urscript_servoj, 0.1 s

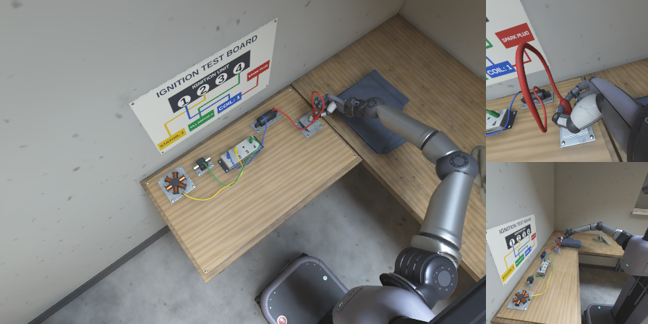R joints 112 71 44 71 -14 -29 6, 596 -381 106, 33 79 -52, 84 -49 -21, 7, tips 18 25 91, 15 51 92, 5 38 53, -8 36 47. Torso joints 725. Base. Camera 336 176 1015, 28 -24 -93, -65 -76 1
servoj([1.9554, 1.2416, 0.7602, 1.2345, -0.2412, -0.4975, 0.1088])
rq_move(233)
set_thumb([0.018, 0.025, 0.091])
set_index([0.015, 0.051, 0.092])
set_middle([0.005, 0.038, 0.053])
set_ring([-0.008, 0.036, 0.047])
set_torso([0.725])
set_base([0.000, 0.000, 0.0000])

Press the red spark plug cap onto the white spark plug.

servoj([2.0015, 1.2419, 0.7343, 1.2426, -0.2725, -0.5053, 0.1470])
rq_move(255)
set_thumb([0.019, 0.038, 0.085])
set_index([0.017, 0.040, 0.085])
